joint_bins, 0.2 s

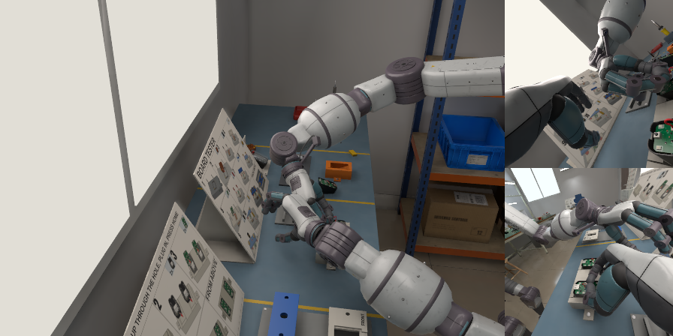R joints 101 29 -100 64 142 -77 -48, 685 -52 854, -69 8 -72, 12 99 0, 0, tips 24 48 134, 28 66 136, 9 56 79. L joints 47 19 -21 96 64 -34 -47, 829 30 889, 59 -40 -70, -41 61 -68, 57, tips 21 -19 153, 30 -97 155, 5 -97 154. Torso joints 462. Base. Camera 709 1095 1660, 15 -86 -49, -99 -17 0

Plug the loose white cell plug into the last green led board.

113 118 148 103 127 97 136 0 128 128 128 128 128 128 128 128 128 128 128 128 128 128 128 128 122 128 128 128 128 128 128 128 128 128 128 128 128 128
